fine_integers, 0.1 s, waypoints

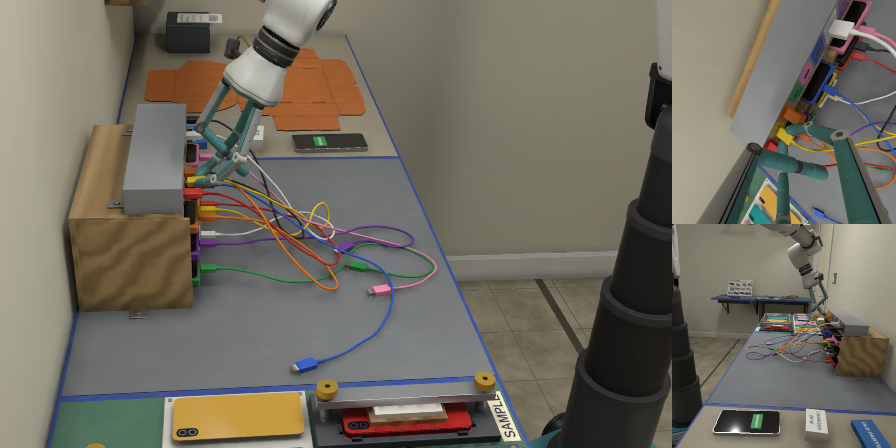R 692 -264 1035, 48 -14 -87, -79 37 -50, 39, tips 0 53 154, 13 2 198, -11 4 198. Base. Camera 1068 762 1596, -44 -74 -50, -87 48 5
69183,-26424,103529,-14945,23021,-5596,3916,0,5300,15378,1313,210,19816,-1076,446,19812,0,0,0

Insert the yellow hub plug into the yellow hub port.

69861,-26742,103486,-14920,22974,-5672,3840,0,5316,15363,-1086,-586,18853,1060,-605,18867,53,9,0
